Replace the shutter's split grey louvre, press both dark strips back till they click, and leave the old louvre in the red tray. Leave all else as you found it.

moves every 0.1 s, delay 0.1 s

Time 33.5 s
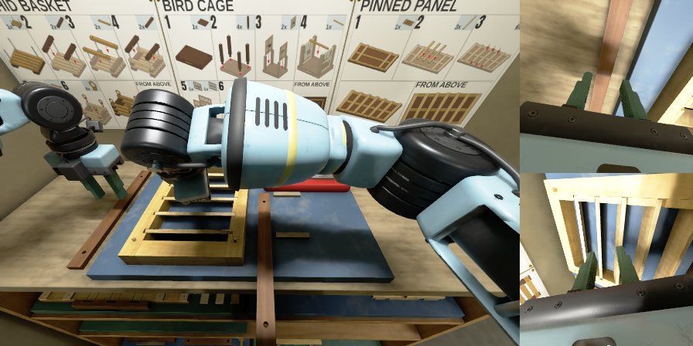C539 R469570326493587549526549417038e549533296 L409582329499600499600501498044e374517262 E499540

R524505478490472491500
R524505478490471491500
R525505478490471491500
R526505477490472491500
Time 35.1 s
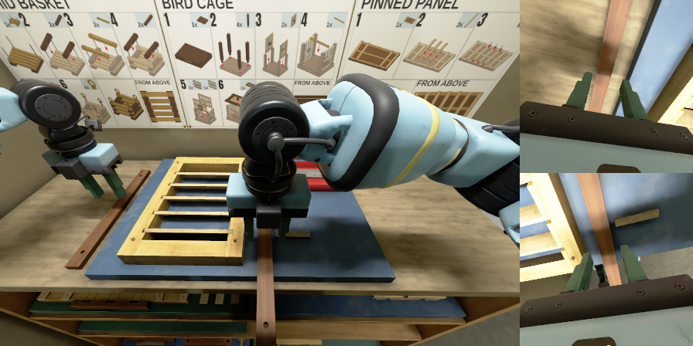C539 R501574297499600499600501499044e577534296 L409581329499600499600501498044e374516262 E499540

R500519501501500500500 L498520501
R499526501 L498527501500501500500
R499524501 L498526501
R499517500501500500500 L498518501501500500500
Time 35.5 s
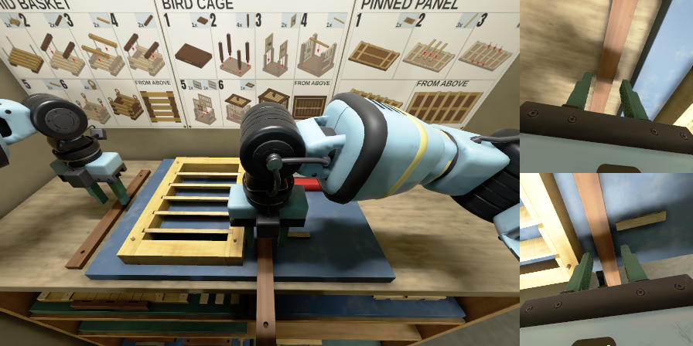C539 R501581297499600499600501499044e578538296 L409588329499600499600500498044e374519263 E499540

R500508500 L500508500
R500502500500500500460 L500502500500500500460
R500500500500500500460 L500500500500500500460
R500500500500500500462 L500500500500500500460
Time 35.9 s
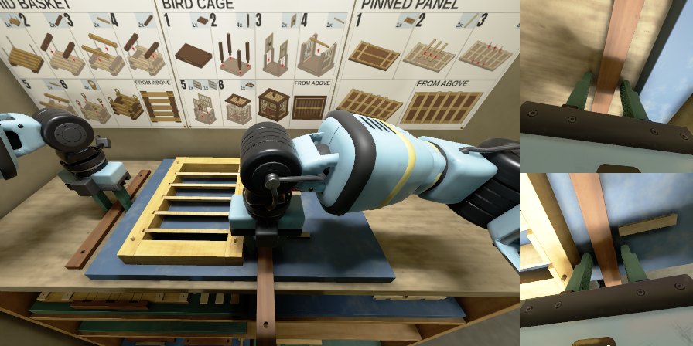C539 R501586298500600500600500499038e578540296 L408593330499600499600501498043e374520264 E499540

L500500500500500500472
hold
hold
R500496500 L500496500
R500490500 L500490500
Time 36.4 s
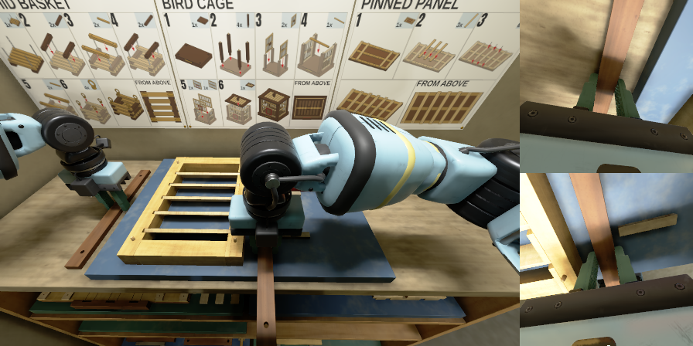C539 R501586298500600500600500499027e578540296 L408593330499600499600501498027e374520263 E499540

R500483500 L505480500
R500477500 L513469499
R497475510 L525466499
R491476529 L539472499
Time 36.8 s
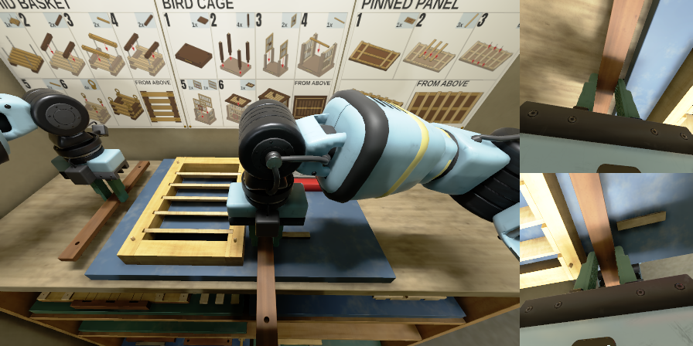C539 R501577298499600500600501499027e577536296 L412583330499600500600501498027e375517263 E499540

R485481545 L545479499
R482490555 L542483499e519489514
R483496552 L534486499
R487499540 L526490499
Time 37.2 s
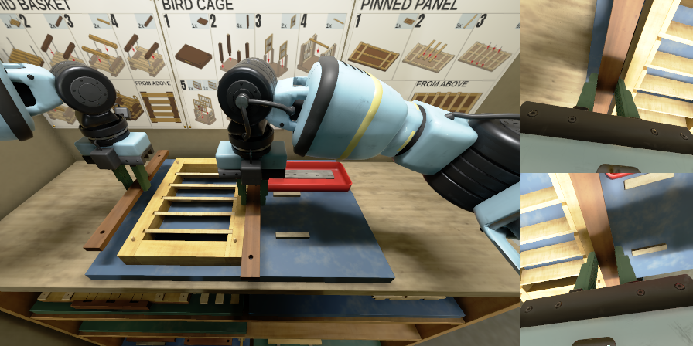C539 R494571318499600499600501499027e568533297 L431574329499600499600501498027e383511268 E499540

R492500525501500500500 L516494499
R497500511 L507497500
R499500503 L501499500500500499500
hold
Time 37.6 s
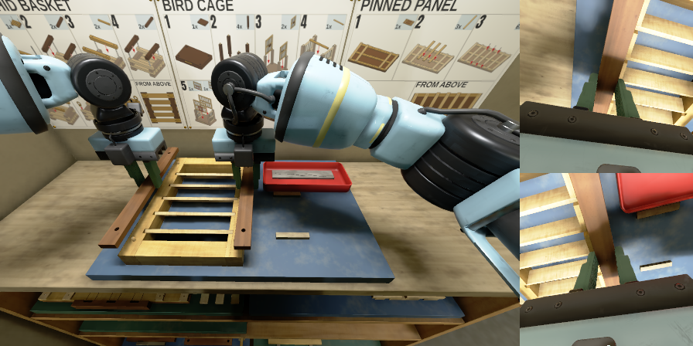C539 R491571327499600499600501499027e561532297 L436572329499600499600501498027e387509271 E499540

hold
R493504499 L506505501
R487508499500501500500 L511510501
R489509500 L509510501
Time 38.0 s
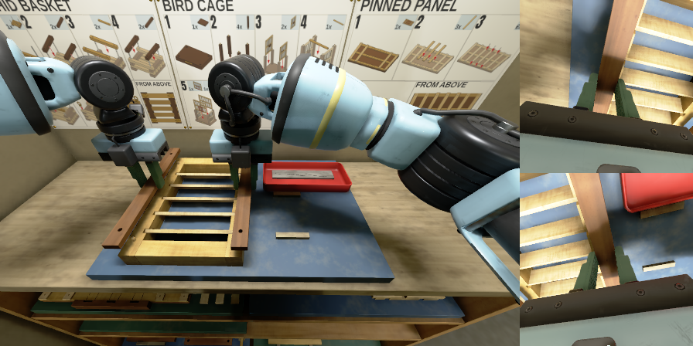C539 R490572328499600500600501499027e559532297 L437573329500600499600500498027e387509271 E499540

R495506500 L504506500
R499503500 L501503500
R500503500 L500502500
R500504500 L500504500
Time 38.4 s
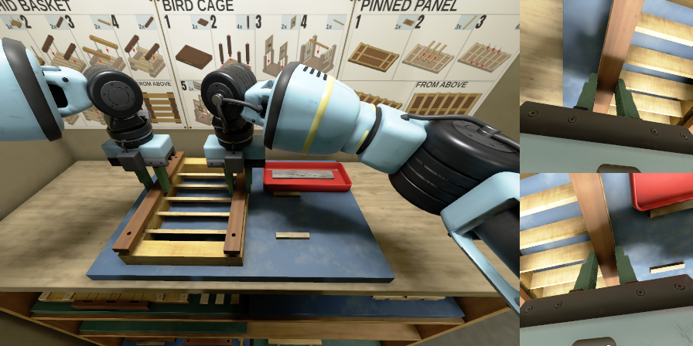C539 R487575327499600500600501498027e557533297 L440576329500600499600500498027e389510273 E499540

R500505500 L500506500
R500506500 L500506500
R500507500 L500506500
L500504500
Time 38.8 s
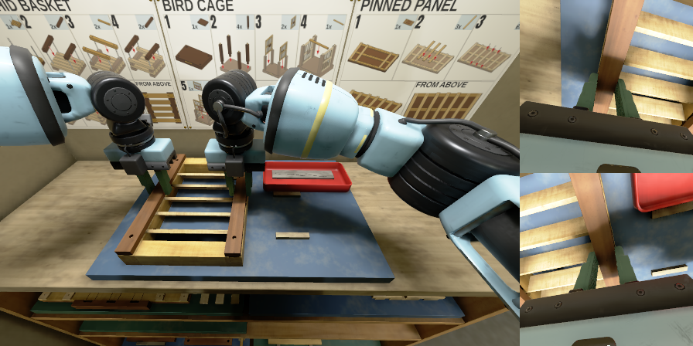C539 R487577328499600500600501498027e557534297 L440578329500600499600500498027e389510273 E499540

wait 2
R500507500
R500511500
R500514500
R500517500
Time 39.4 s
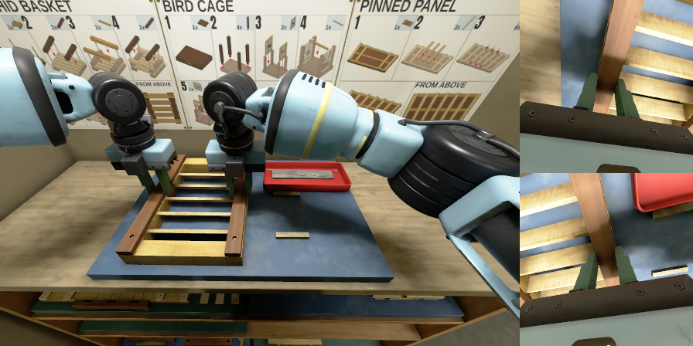C539 R487577328499600500600501498027e557535298 L440579330500600499600500498027e389511274 E499540

L499508501
L499512501
R500508499 L499515501
R499503499 L499517501
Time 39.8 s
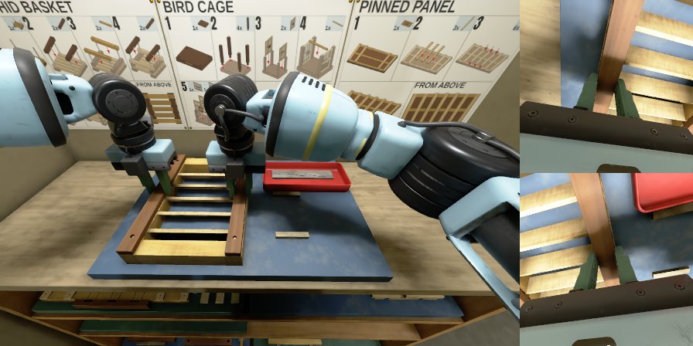C539 R487578328499600501600501498027e557535298 L440579330500600500600500498027e389511274 E499540

R499502499 L499517500
L499514500
L499509500
R499501499 L499503500
R500497499 L499499500
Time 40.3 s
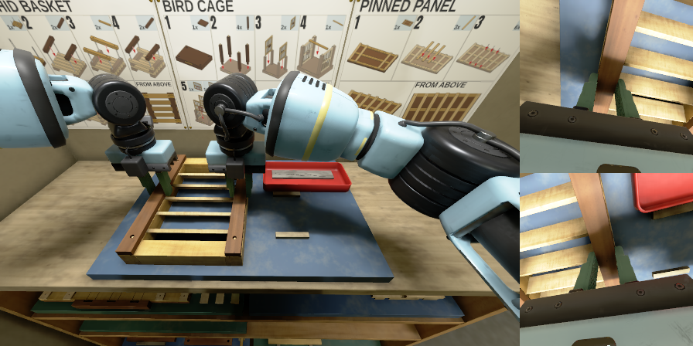C539 R487578328499600501600501498027e557535298 L440579330500600500600500498027e389511274 E499540

R500494499 L500495500
R500494500 L500494500
R500496500
hold
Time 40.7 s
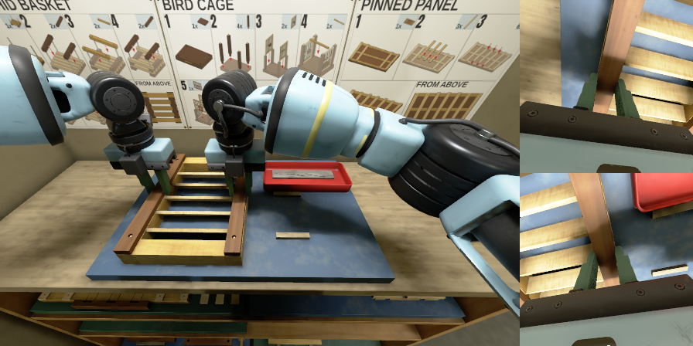C539 R487577327499600500600501498027e557534297 L440578329500600499600500498027e389510273 E499540

hold
R500501499 L500501500
R500503499 L500504500
hold
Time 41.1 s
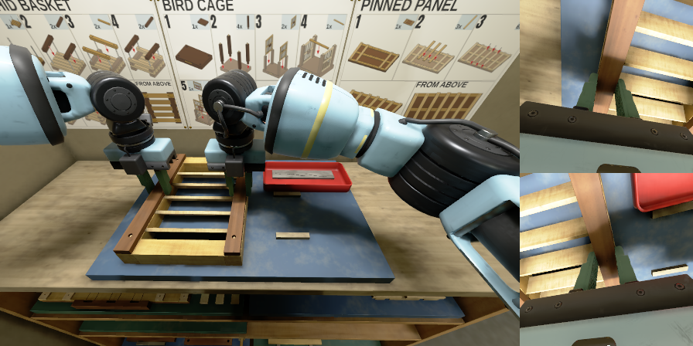C539 R487577327499600500600501498027e557534297 L440579329500600499600500497027e389510273 E499540

R500500500499499500519 L500501500500500500519
hold
hold
R500501500500500500500
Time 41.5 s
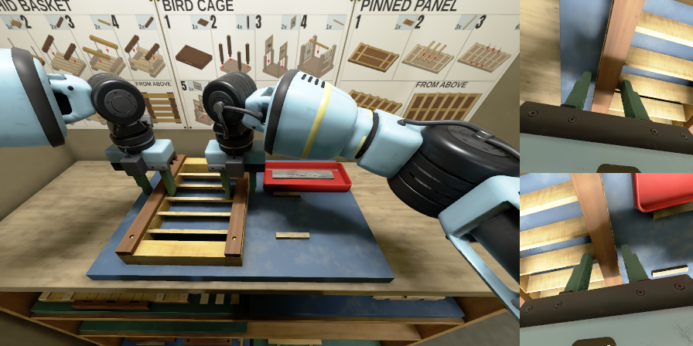C539 R487577328499600499600501499046e557535297 L440579329500600500600500497046e389511273 E499540

R500499500 L500498499
R501488499 L499487499
R503475498 L497475498e497493494
R511467492e511475497 L489467491e490491487
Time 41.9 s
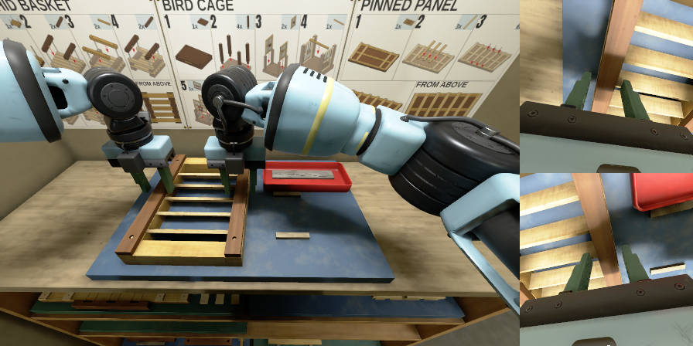C539 R487574327499600500600501499046e557534297 L440575329500600499600500497046e389510273 E499540

R520464484e523470496 L479464483e482490478
R526464479e531469493 L473463478
R528467478e531470491 L472466477
R525473481e526479492 L475473481
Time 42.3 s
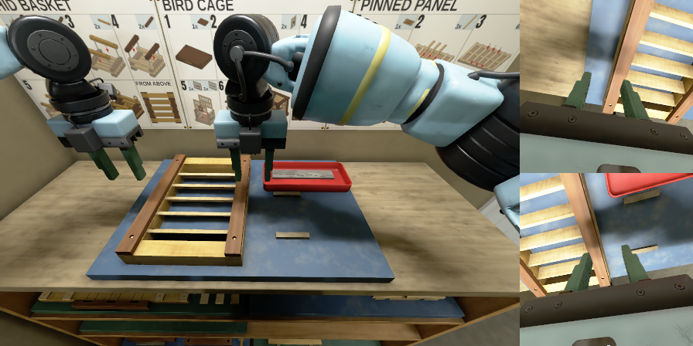C539 R496558320499600500600501499046e566522295 L430559322500600500600500497046e382505264 E499540

R519481485e519488494 L481481485
R510490492 L490490492
L497497498
hold
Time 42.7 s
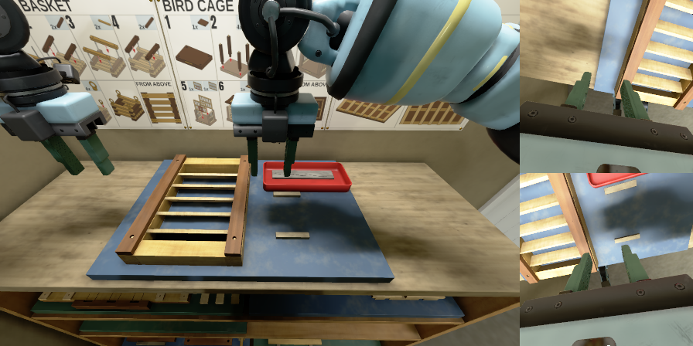C539 R503551315499600500600501499046e575515292 L424552316500600500600500497046e376504256 E499540

hold
R500500500
hold
hold
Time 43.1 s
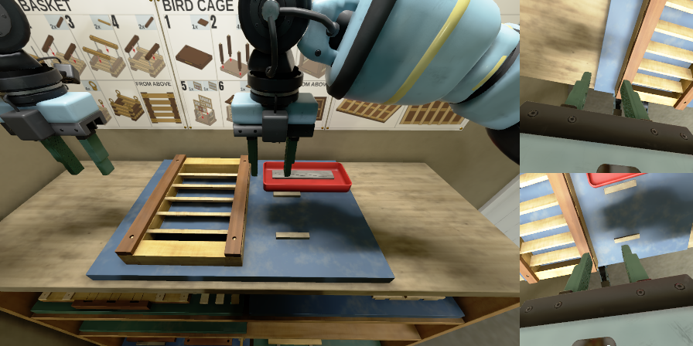C539 R503551315499600499600501499046e575515292 L423552317500600499600500497046e376504256 E499540

hold
hold
hold
hold
